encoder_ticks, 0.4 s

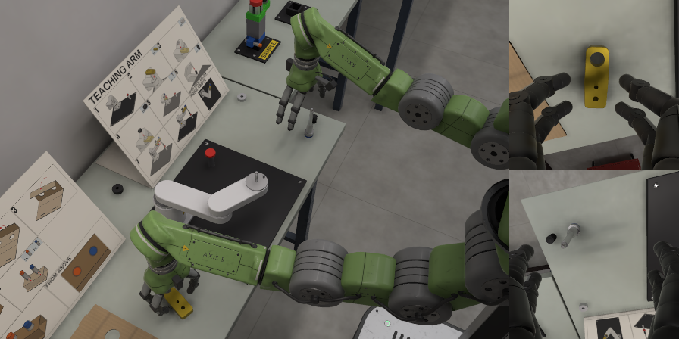R joints 5 10 73 28 124 143 39, 581 -239 148, 0 0 -100, 17 98 0, 126, tips 18 -74 147, 18 74 147, -18 74 147, -18 -74 147. L joints 14 31 36 31 41 -121 98, 626 334 53, -1 0 -100, -34 -94 0, 52, tips 18 35 147, 18 -34 147, -18 -34 147, -18 34 147. Torso joints 752. Base. Camera 239 686 1155, 28 -54 -80, -89 -46 0
2103,2164,2874,2366,3455,3678,2490,126,18,-74,147,18,74,147,-18,74,147,-18,-74,147,2207,2396,2459,2402,2519,668,3163,52,18,35,147,18,-34,147,-18,-34,147,-18,34,147,752,0,0,2048

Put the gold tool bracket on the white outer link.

2103,2166,2872,2365,3455,3678,2490,126,18,-74,147,18,74,147,-18,74,147,-18,-74,147,2204,2394,2415,2411,2486,735,3122,53,18,35,147,18,-35,147,-18,-35,147,-18,35,147,752,0,0,2048
